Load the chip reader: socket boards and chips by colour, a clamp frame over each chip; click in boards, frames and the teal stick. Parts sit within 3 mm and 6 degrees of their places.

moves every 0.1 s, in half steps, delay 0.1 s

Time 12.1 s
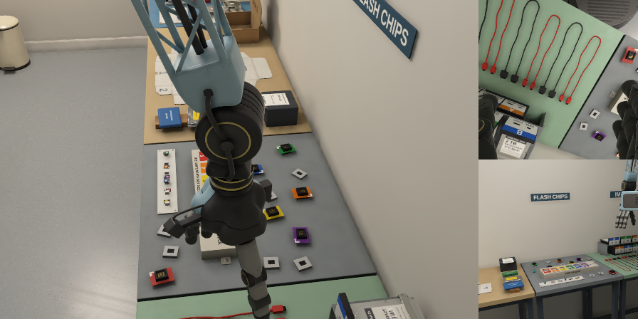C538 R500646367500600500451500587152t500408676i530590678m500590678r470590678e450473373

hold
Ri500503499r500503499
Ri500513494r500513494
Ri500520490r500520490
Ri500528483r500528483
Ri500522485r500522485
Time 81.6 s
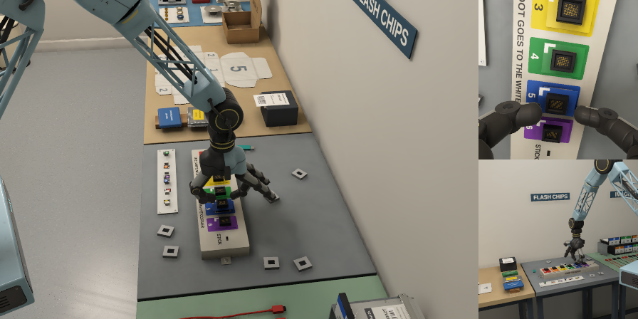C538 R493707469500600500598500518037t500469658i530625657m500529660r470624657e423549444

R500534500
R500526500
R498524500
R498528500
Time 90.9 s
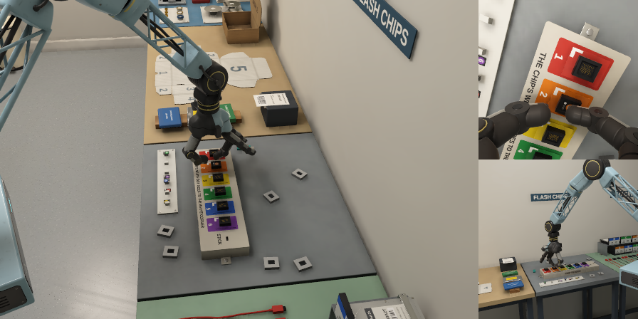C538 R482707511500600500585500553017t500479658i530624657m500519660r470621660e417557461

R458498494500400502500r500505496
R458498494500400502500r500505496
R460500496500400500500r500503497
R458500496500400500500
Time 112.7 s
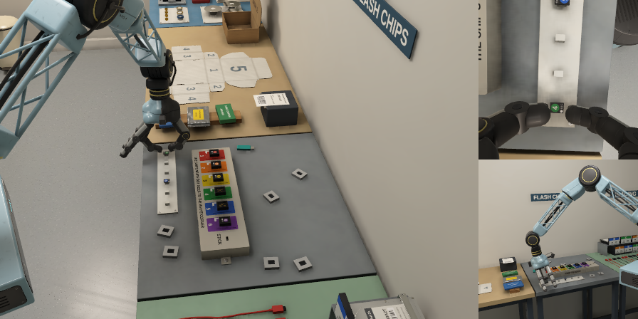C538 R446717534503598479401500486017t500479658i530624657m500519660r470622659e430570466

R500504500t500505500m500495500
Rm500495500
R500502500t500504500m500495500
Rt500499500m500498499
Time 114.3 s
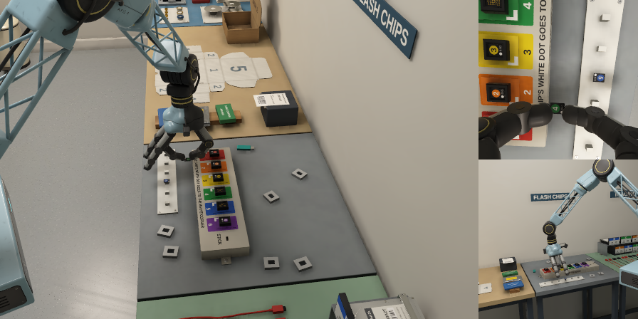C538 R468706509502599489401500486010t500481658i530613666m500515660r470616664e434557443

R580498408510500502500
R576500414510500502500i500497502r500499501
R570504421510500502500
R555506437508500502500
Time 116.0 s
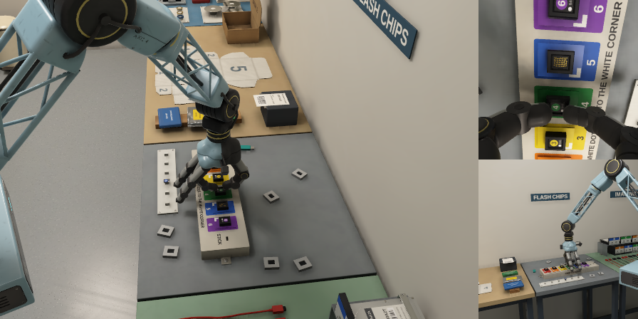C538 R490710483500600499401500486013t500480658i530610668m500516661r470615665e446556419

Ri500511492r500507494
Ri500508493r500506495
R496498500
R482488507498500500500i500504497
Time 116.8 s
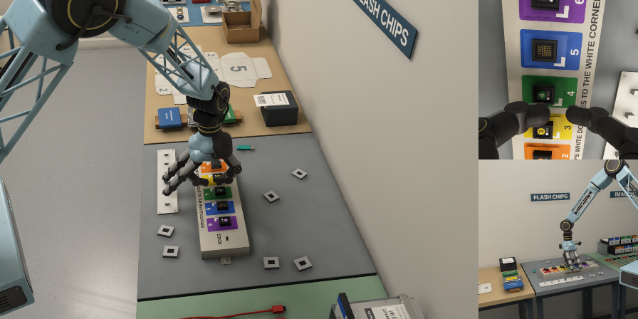C538 R483707486501600496401500486018t500478658i530624658m500519661r470624657e441553423

R390500549482502497500
R396508547484500497500
R408516540486500499500
R433524529490500500500
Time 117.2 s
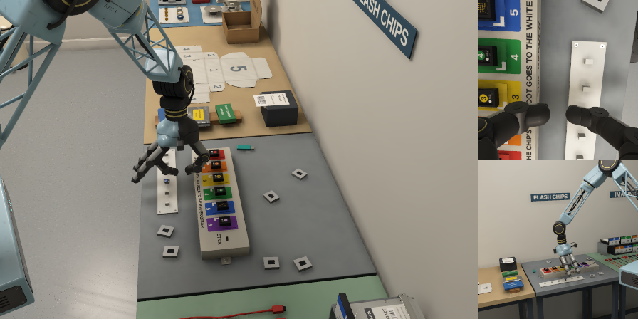C538 R458708497503599483401501486018t500478658i530625657m500519661r470625657e429552440

R459526518494500500500
R480516509
hold
hold
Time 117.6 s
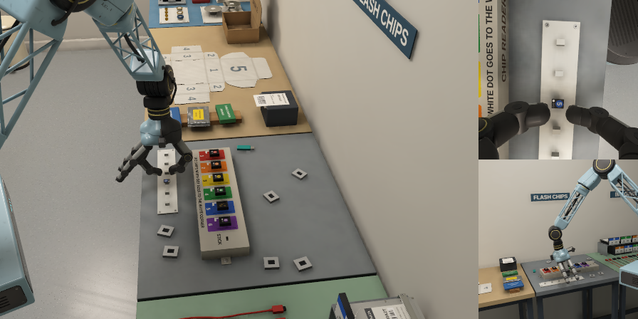C538 R450712501503598479401501487018t500478658i530625657m500519661r470625657e428554445

hold
R500510500
R500522500
R502528500
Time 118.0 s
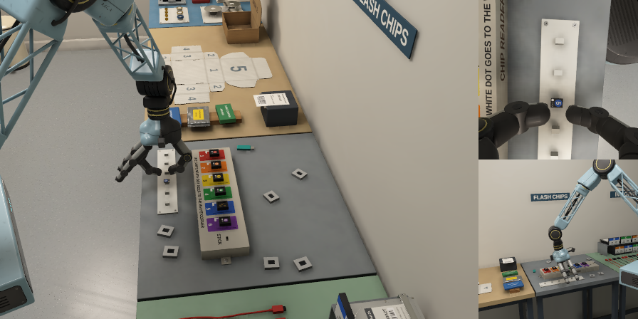C538 R450712501503598480401500487018t500478658i530625657m500519661r470625657e429554446

R502524500
R500516500500500500500
R500512500t500502500m500498500
Rt500505500m500494500
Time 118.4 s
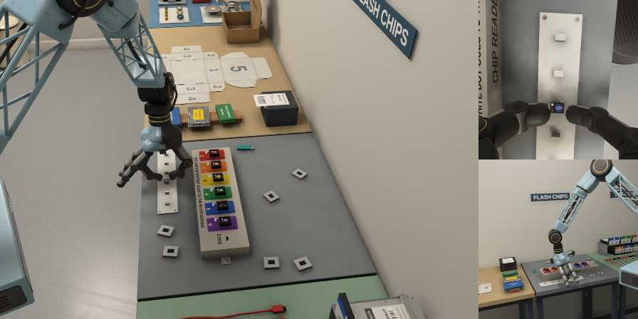C538 R450717501503598479401500487018t500478658i530625657m500519661r470625657e431557448

Rt500505500
R500500498t500505500m500494500
Rt500499500m500498499
Rt500501498i500497503m500496497r500497503
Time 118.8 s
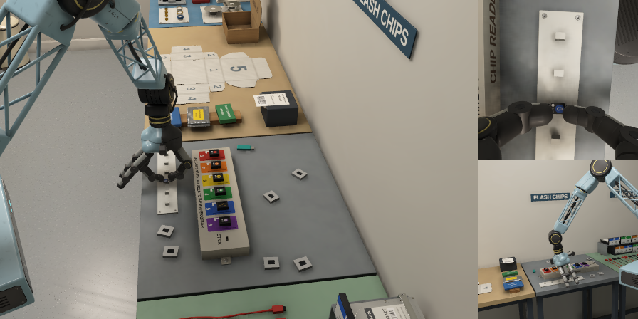C538 R450718501503598479401500487010t500482659i530625657m500515662r470625657e431557449

Ri500493506r500493506
R500496500500502500500t500503498i500493506m500496498r500493506
R504478498500508500500i500494505r500494505
R510458494500518500500i500494504r500495504
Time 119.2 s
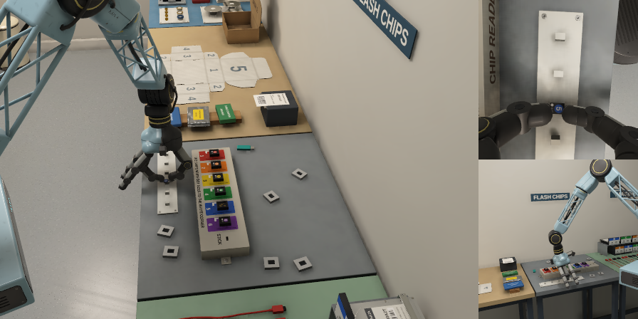C538 R450718501503598479401500487010t500481658i530619661m500515660r470619662e431557449

R523454483502546500500r500496503
R537462472506574500500i500496503
R546474466506590500500i500497502r500498501
R546478464506592500500i500497502r500498501
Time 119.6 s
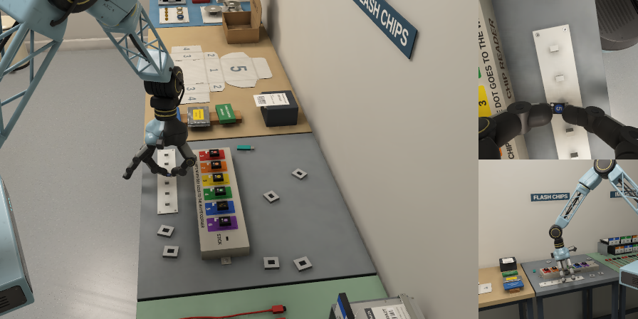C538 R456709497496598482403501526010t500481658i530613666m500515661r470614666e430552440

R544484466506592498500r500497502e495484474
R544488466504592496500
R544490466504592496500
R544492464504592496500
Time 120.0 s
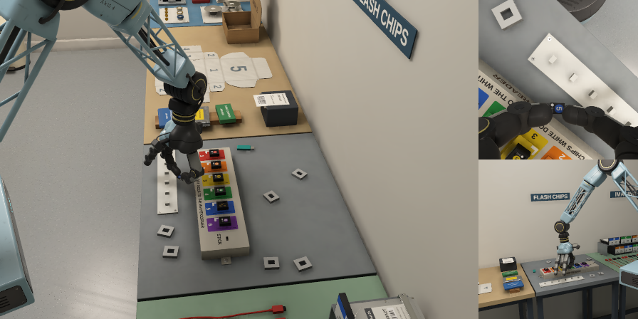C538 R464706491489599490434500575010t500481658i530611668m500515661r470612667e429549436

R542494464502590494500
R540494466500590494500
R543496468500590494500
R544496466500592494500
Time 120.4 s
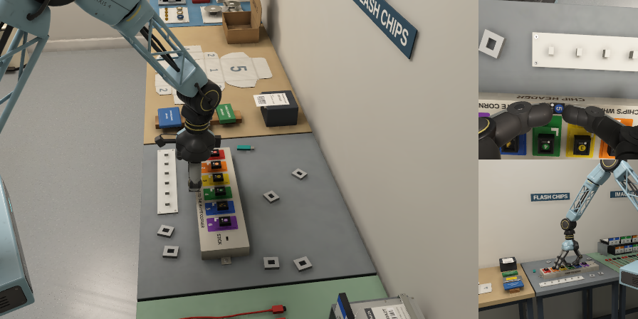C538 R473705484490599499495500600010t500481658i530611668m500515661r470611668e427547433

R542498466498592492500
R540500466496592494500
R541502468496592494500
R543504468496590494500
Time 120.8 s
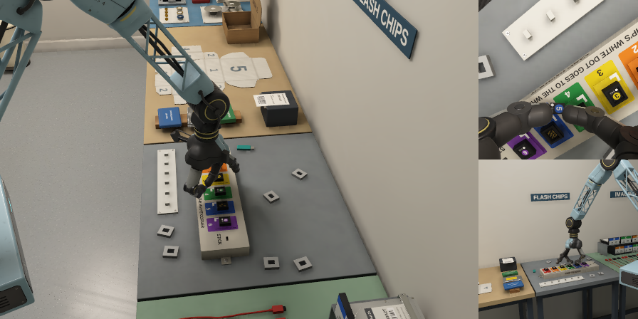C538 R483704476495600503565501576010t500481658i530611668m500515661r470611668e424546436

R539504470494586496500
R537508472494578496500
R529512479496560498500
R519514485498542498500
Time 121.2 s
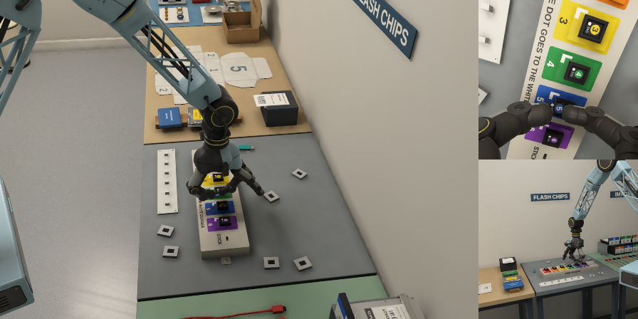C538 R491706470499600501596500526010t500481658i530611668m500515661r470611668e423548442

R510510492498520498500
R502504498498506500500
R500500500
hold
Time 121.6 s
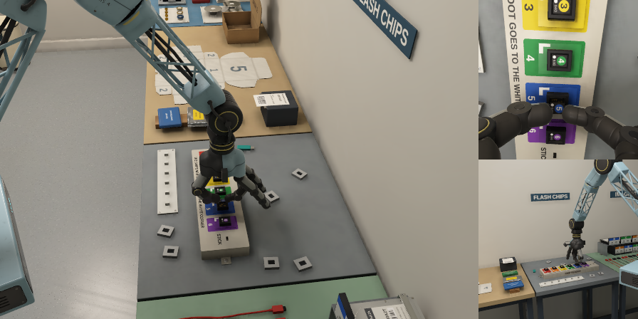C538 R493707469500600500599500513010t500481658i530611668m500515661r470611668e424549443

R500502500
R500508500
R500514500t500502499m500497498
R500514500t500501500m500499500
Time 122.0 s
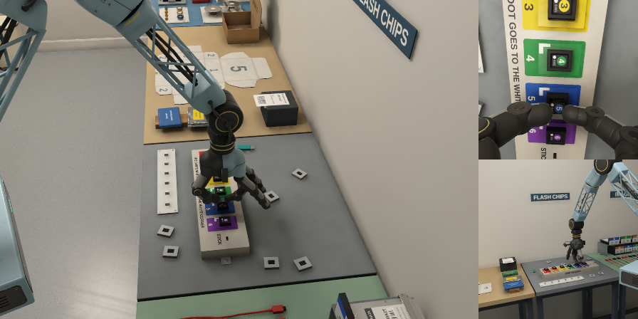C538 R493708468499600500599501513010t500481658i530611668m500515661r470611668e424550444

R500508500t500499500m500501500
hold
Rt500498500m500502500
Rt500497500i500506496m500504500r500506496
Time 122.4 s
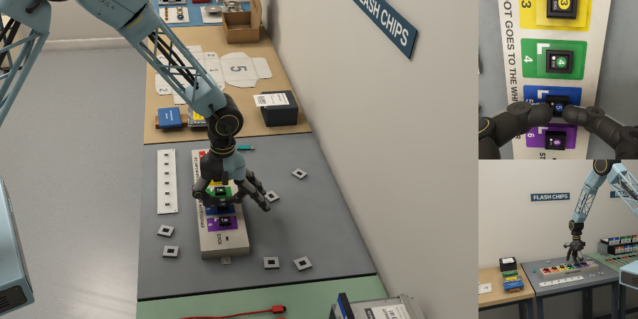C538 R493710468499600500599501513011t500481658i530611668m500515661r470611668e425551444

Rt500498500i500510493r500510493
Ri500511492r500510492
Ri500508494r500507494
R502498498i500505496r500505496
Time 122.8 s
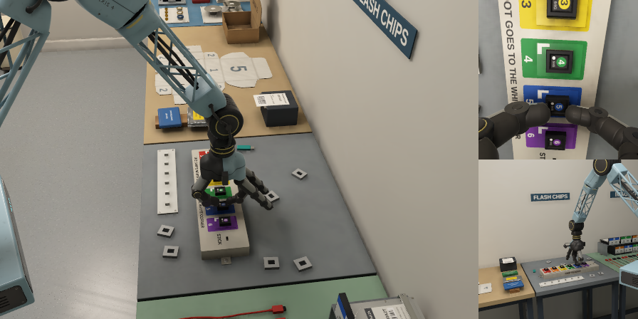C538 R493710469499600500599501513017t500478658i530621660m500519661r470620661e425551444

R510488492t500496500m500504499
R525478479500496498500t500493500m500508499r500502498e500494490
R552480458500492498500t500490500i500501499m500510499e517500479
R575488441500490500500m500508500e539510470
